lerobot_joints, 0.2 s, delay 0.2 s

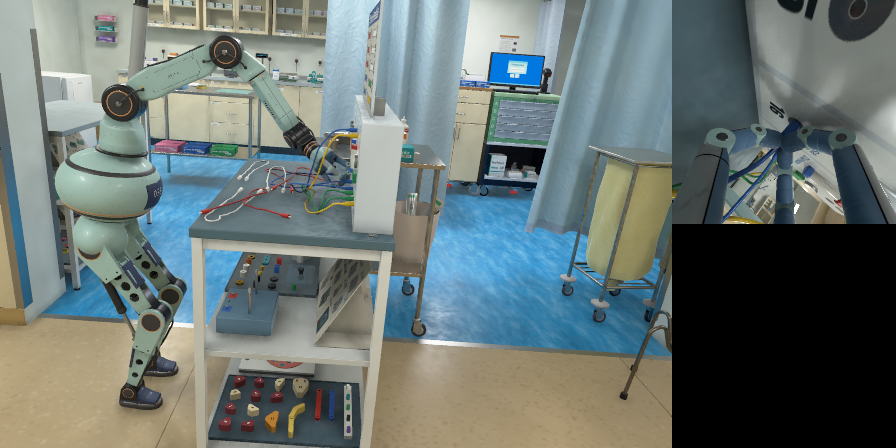R joints -3 48 88 -113 43 143, 712 -114 931, 68 -58 -44, 33 -29 90, 1, tips 0 -10 134, 5 2 130, -8 6 135. Torso joints 274. Base. Camera 658 -1708 1336, 2 94 -33, 100 0 7
{"j1.pos": -3.2, "j2.pos": 48.1, "j3.pos": 87.5, "j4.pos": -113.0, "j5.pos": 42.8, "j6.pos": 142.6, "grip.pos": 1, "thumb_x.pos": 0.0, "thumb_y.pos": -10.4, "thumb_z.pos": 133.7, "index_x.pos": 4.8, "index_y.pos": 2.3, "index_z.pos": 129.9, "middle_x.pos": -7.9, "middle_y.pos": 6.0, "middle_z.pos": 134.5, "t1.pos": 274.3, "forward.pos": 0.0, "left.pos": 0.0, "turn_left.pos": 0.0}

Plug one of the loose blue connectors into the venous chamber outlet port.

{"j1.pos": -3.3, "j2.pos": 47.6, "j3.pos": 88.6, "j4.pos": -113.6, "j5.pos": 43.1, "j6.pos": 143.4, "grip.pos": 15, "thumb_x.pos": 0.0, "thumb_y.pos": -20.0, "thumb_z.pos": 132.4, "index_x.pos": 14.8, "index_y.pos": 9.3, "index_z.pos": 132.9, "middle_x.pos": -17.0, "middle_y.pos": 9.3, "middle_z.pos": 132.8, "t1.pos": 274.3, "forward.pos": 0.0, "left.pos": 0.0, "turn_left.pos": 0.0}
